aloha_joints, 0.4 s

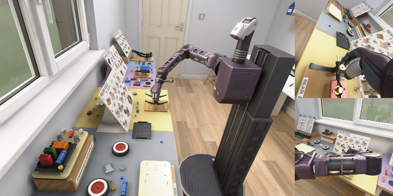R joints 97 60 -121 108 102 -30 -26, 460 -172 93, 0 1 -100, 48 88 1, 13, tips 13 26 104, 20 51 104, 5 52 104, -8 36 47, -18 35 42. Torso joints 615. Base. Camera 489 914 734, 3 -86 -50, -100 -5 3
[1.689, 1.053, -2.107, 1.887, 1.783, -0.524, -0.447, 0.17, 0.013, 0.026, 0.104, 0.020, 0.051, 0.104, 0.005, 0.052, 0.104, -0.008, 0.036, 0.047, -0.018, 0.035, 0.042, 0.615, 0.000, 0.000, 0.000]

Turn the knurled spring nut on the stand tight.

[1.690, 1.048, -2.108, 1.885, 1.778, -0.529, -0.447, 0.22, 0.013, 0.023, 0.104, 0.020, 0.054, 0.104, 0.005, 0.055, 0.104, -0.009, 0.035, 0.047, -0.018, 0.035, 0.043, 0.615, 0.000, 0.000, 0.000]
